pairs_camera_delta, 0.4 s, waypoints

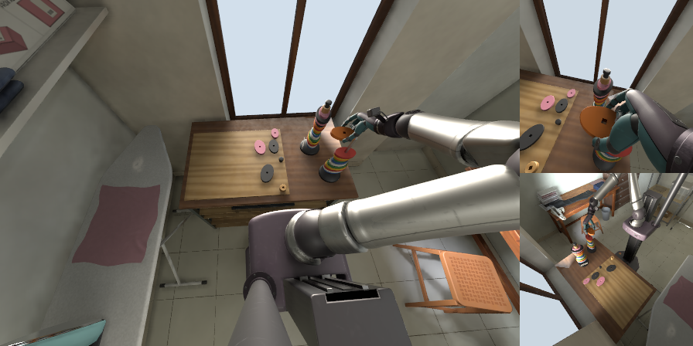R 346 -164 706, -41 37 83, 13 -88 45, 40, tips 16 9 125, 15 84 125, 7 45 63, -10 43 56, -22 42 51. Base. Camera 1713, 0 -46 -89

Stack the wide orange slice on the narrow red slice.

position x=+70 y=-1 z=+1 rotation rx=-0.5 ry=-5.0 rz=-9.1 grip=-15 thumb thumb_x=+1 thumb_y=+17 thumb_z=-1 index index_x=+1 index_y=-17 index_z=-2 middle middle_x=+0 middle_y=+0 middle_z=+0 ring ring_x=+0 ring_y=+0 ring_z=+0 little little_x=+0 little_y=+0 little_z=+0 | base forward=+0 left=+0 turn_left=+0.0
